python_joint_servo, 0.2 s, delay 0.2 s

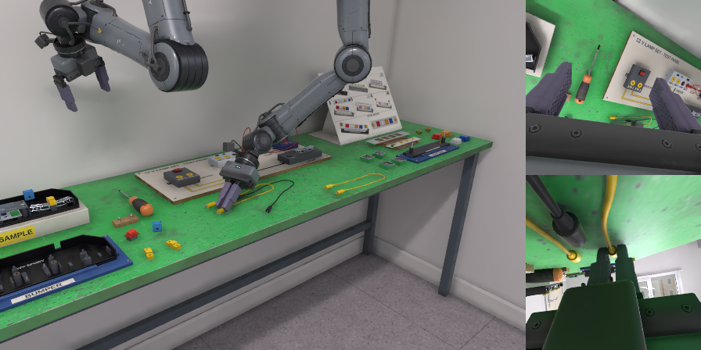R joints -6 12 -55 66 -50 -18 145, 36 74 818, -41 65 -64, -84 -54 0, 11. L joints -26 -9 27 139 74 -115 113, 216 367 1098, 36 -19 -91, 45 -82 35, 94. Torso joints 674. Base. Camera -950 412 1320, 84 -39 -37, -41 -91 2
right.servo_j([-0.101, 0.213, -0.953, 1.156, -0.879, -0.315, 2.533])
right.gripper.move(0.011)
left.servo_j([-0.460, -0.165, 0.477, 2.423, 1.297, -2.003, 1.974])
left.gripper.move(0.094)
torso.move(0.674)
base.move(0.000, 0.000, 0.000)

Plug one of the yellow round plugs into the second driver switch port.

right.servo_j([-0.187, 0.364, -0.932, 1.520, -0.808, -0.385, 2.475])
right.gripper.move(0.000)
